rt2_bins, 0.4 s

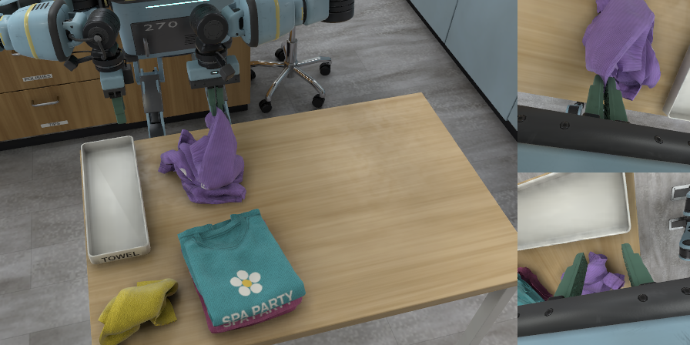R 439 -188 928, 17 0 -99, -99 -1 -17, 48. L 500 32 944, 21 0 -98, 0 -100 0, 4. Base. Camera 1471 -112 1828, -64 16 -75, 24 97 1

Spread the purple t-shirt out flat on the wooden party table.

0 128 131 134 141 128 129 137 138 140 157 128 101 128 251 128 128 128
